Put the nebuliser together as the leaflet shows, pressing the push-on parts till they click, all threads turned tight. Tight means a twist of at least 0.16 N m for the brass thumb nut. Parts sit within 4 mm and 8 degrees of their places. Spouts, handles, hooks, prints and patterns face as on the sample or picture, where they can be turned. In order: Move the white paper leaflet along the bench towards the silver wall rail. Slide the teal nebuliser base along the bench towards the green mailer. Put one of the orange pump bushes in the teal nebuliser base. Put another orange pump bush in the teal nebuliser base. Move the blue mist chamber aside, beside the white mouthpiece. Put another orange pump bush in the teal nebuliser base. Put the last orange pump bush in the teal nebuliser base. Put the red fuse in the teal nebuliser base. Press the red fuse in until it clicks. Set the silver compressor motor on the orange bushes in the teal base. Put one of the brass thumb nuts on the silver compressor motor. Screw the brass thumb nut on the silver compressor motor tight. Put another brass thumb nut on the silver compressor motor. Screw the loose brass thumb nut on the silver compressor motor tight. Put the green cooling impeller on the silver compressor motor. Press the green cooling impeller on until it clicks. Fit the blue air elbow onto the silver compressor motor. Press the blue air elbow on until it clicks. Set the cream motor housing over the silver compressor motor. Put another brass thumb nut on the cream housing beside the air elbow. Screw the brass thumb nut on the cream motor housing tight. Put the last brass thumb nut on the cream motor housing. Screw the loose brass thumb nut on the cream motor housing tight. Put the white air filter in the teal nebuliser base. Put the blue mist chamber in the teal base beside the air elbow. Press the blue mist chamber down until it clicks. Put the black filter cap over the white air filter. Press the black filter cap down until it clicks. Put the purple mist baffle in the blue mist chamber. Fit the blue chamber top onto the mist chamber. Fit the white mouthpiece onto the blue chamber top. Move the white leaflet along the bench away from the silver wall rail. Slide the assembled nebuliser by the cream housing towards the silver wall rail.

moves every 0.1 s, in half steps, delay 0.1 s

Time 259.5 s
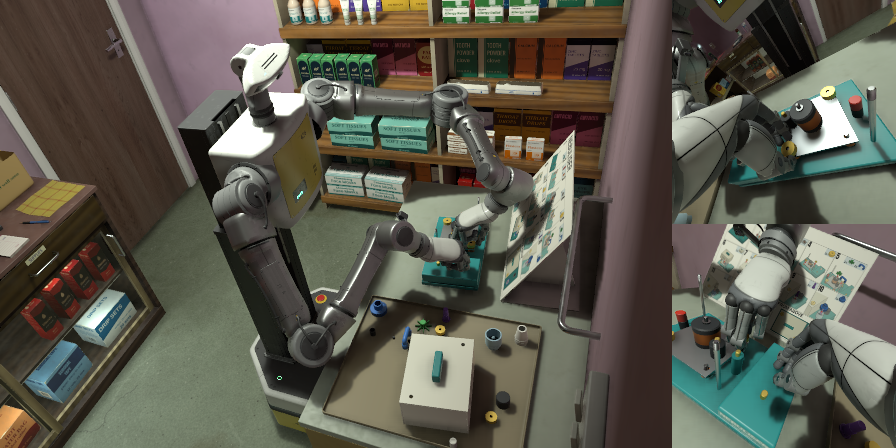C541 R533780513515595526598489485005t517540634i526561636m507561635r489543571e438771452 L549783535500600500600500501024t515470634i525430635m507430635r490456567e548715610

Rm500514507 L501498504500398500500t500499500
L501498504500394500500m500499500r500500501e496492604
L501500504498392501500
L501500502498394501500i500499500m500499500r500500502
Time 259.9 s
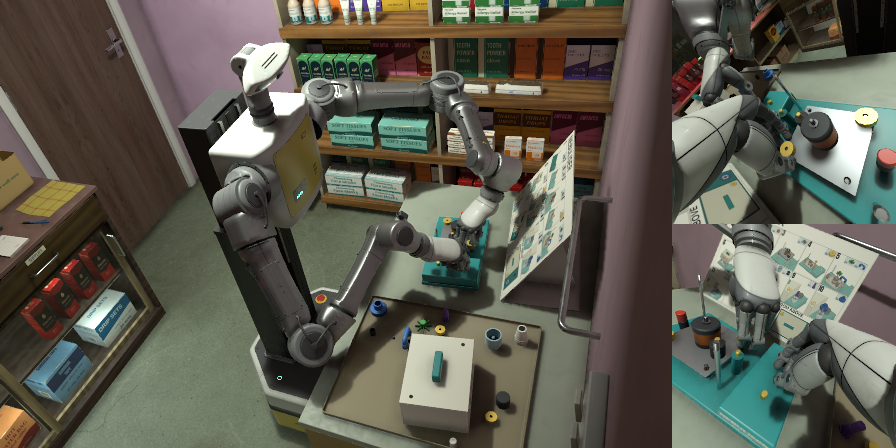C541 R533780513515595526598489485005t517540634i526561636m507561635r489543571e438771452 L550783535501600501576499565024t515470634i525430635m507429635r490456567e548713627

L499502503498398501500t500501500m500499500r500500503
L498500501498406501500m500500501r500500504e484506566
L496498500496434501500t500497500i501503500m500504500e483532547
Lm500505500
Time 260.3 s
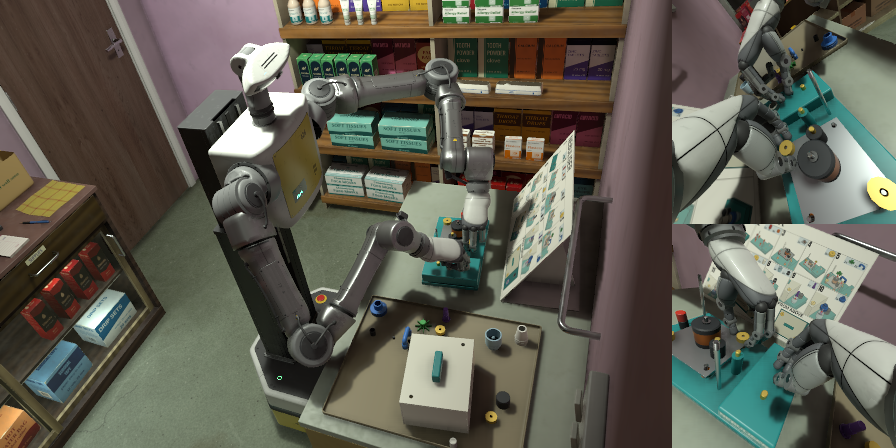C541 R533780513515595526598489485005t517540634i526561636m507561635r489543571e438771452 L550783536500600502525498597025t515470634i525429635m507429635r490457570e546710642

L499500498497494499500i500504500
L501502497499502498500t500501500i500499500m500501499
L502502499499528498500t500496499i499501500m500503499r500500499
L503502501502564499500t501491498i499503499m500505498r500500497
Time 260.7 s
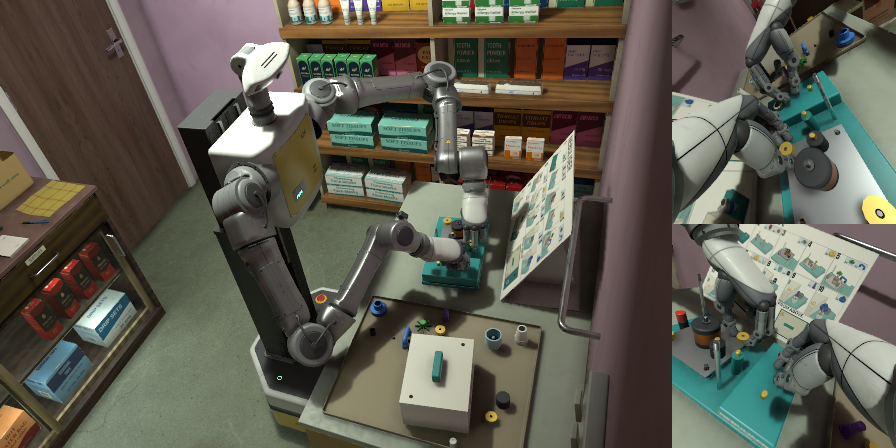C541 R533780513515595526598489485005t517540634i526561636m507561635r489543571e438771452 L549783536500600500514500599021t515468634i526431635m507431635r490456572e544713645

L502500499500590500500t501488497i499505499m499507498
L500498496501602502500t500490497m499507497r500500497
L499498496499606503500t500490497i500505498m499508497r500500497
L499498496501608502500t500490497r500500497
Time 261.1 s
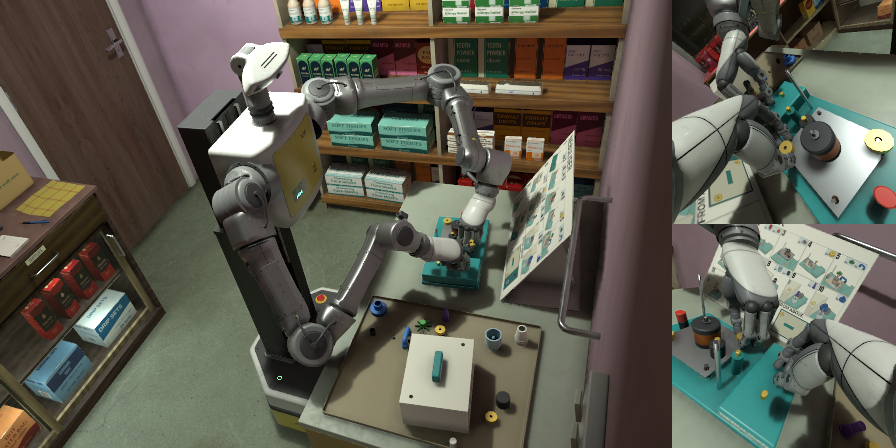C541 R533780513515596526598489485005t517540634i526561636m507561635r489543571e438771452 L550783536501600500562499578017t516466634i525433635m506432635r490456569e547711635

Rm501513507 L498498494500606500500t500489497i500504499r500500497
Rt500498501 L498498494502606499500t500489497i499503500m500506498r500500497e501502387
L498498494502584499500t500494499i500501500m500503499r500500499
Rt500497501 Lt500499500i500500499m500499500r500500502
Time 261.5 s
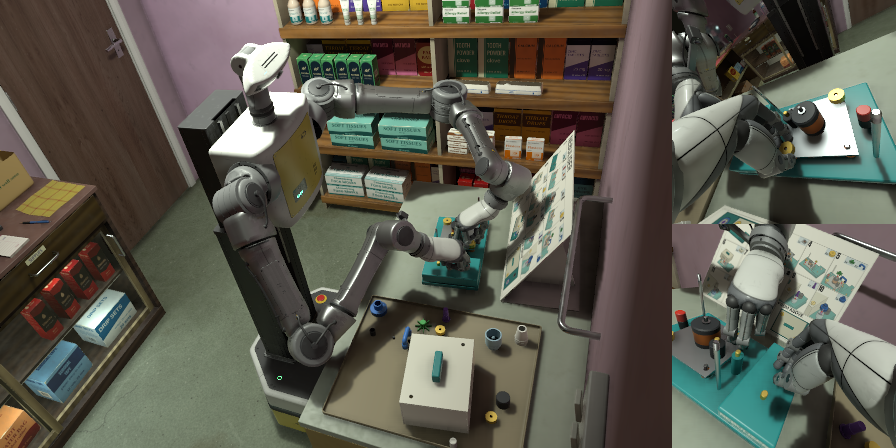C541 R533780513515596526598489485005t517540635i526561636m507561635r489543571e438771452 L550783536500600499600500507017t516467634i525434635m506433635r490456564e548714615

Rm500513507 L499498496502488499500t500500499i500499500
L499500498500438500500i500499500m500499500
L500500500501408502500t500500499i500499500m500498500e502500585
L501500502501396502500i500499500m500498500
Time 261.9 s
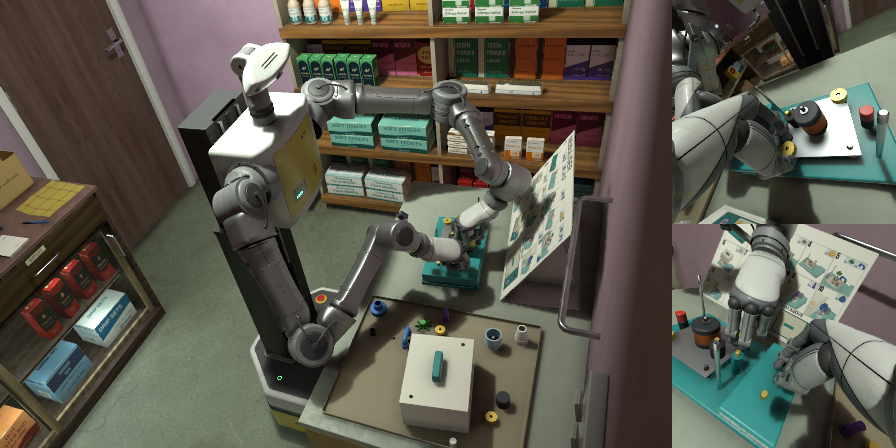C541 R533780513515595526598489485005t517540635i526561636m507561635r489543571e438771452 L550783535501600500599499516020t515469634i526433635m506432635r490456566e548715615

L501500502500392500500i500498500m500498500e496482598
L500500504500392500500i500499500
Rt499496500 L499500503498396501500t500499500
L499500503498402501500i500499500m500498500r500500501e486494567
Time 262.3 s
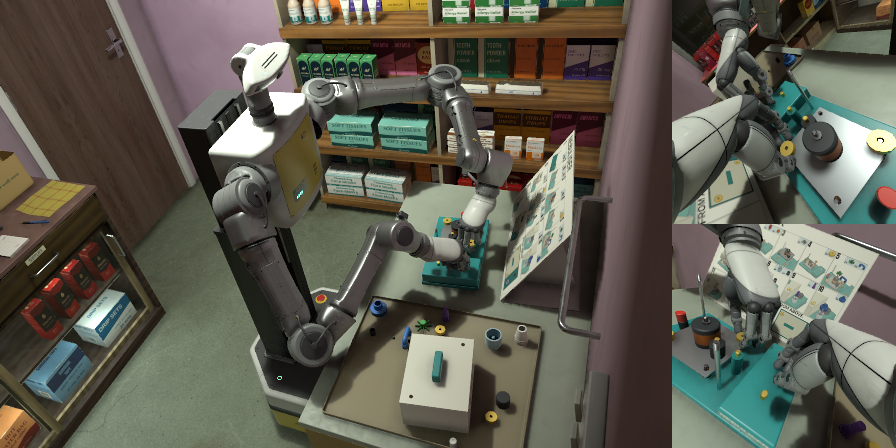C541 R533780513515595526598489485005t517540635i526561636m507561635r489543571e438771452 L550783536501600502555498584023t515469633i526431635m506430635r490456567e547711634

L496500500496418501500t500500501i500498501m501502500r500500505e481532558
L496500500496452500500t500498501i500498501m501504500
L497500499497484499500t500497501
L501500497t500499500i500501500m499500500
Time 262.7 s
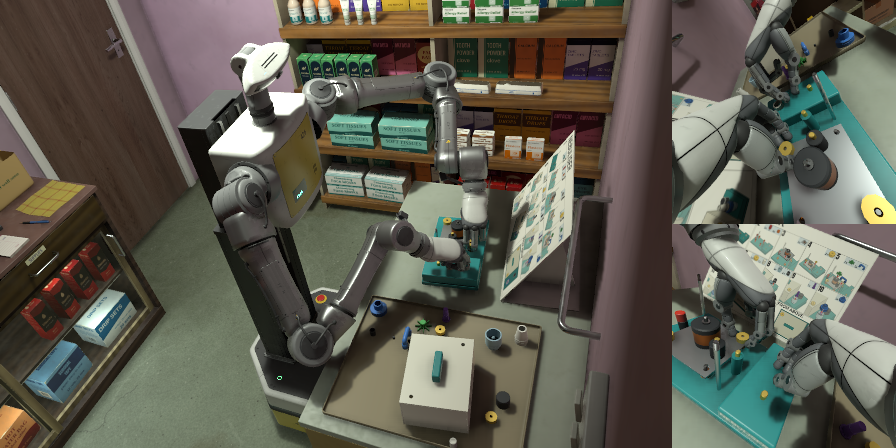C541 R533780513515595526598489485006t517539634i526561636m507561635r489543571e438771452 L549783536500600500512500599023t515469634i526429635m507431635r490457571e544714645

Rt500498501m500514507 L501502497500514500500t500496499i499503499m499501499r500500499
L502502499500548500500t501492497i499505498m500503498r500500497
Rt500499501 L502500499500578500500t501492498i499504499e515484449
L500498496500596500500t500492498m500504499r500500497
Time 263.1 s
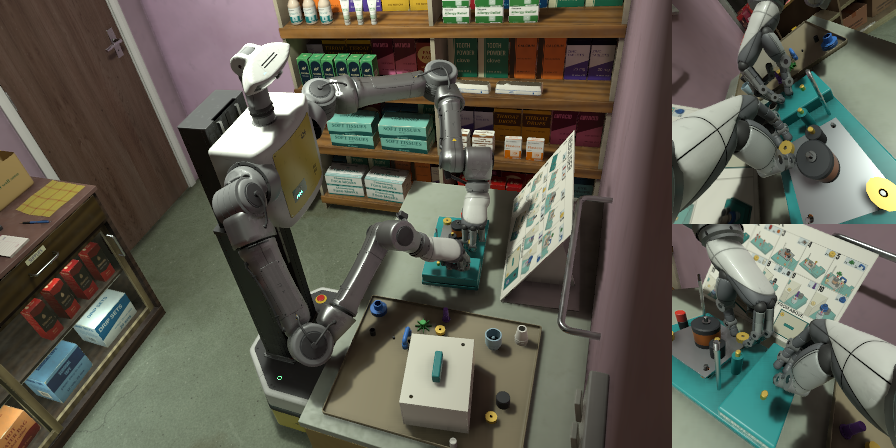C541 R533780513515596526598489485006t517539634i526561636m507561635r489543571e438771452 L549783536500600500532500595019t516466634i525431635m507432635r490456569e545712643

L499498496500604500500t500492498i500504499m500504499r500500497
L499498496501608502500t500491498i500505499m500504499r500500497
L496498495501608502500t500491498r500500497e507510393
L496498495501608502500t500490498i499506499m500505499r500500497
